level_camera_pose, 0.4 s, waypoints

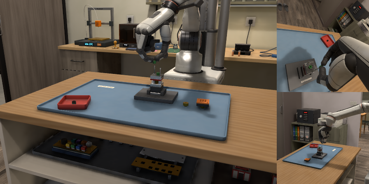R 55 177 913, 2 100 1, -90 2 -44, 0, tips 24 52 155, 26 78 157, 9 62 97, -14 58 87, -30 57 78. Base. Camera 312, 0 30 95, 100 -1 0
R514544478502600501410502456000t500500500i500500500m500500500r500500500l500500500 B500500500

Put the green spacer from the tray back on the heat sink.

R514545478502600502410502456000t500503499i500497499
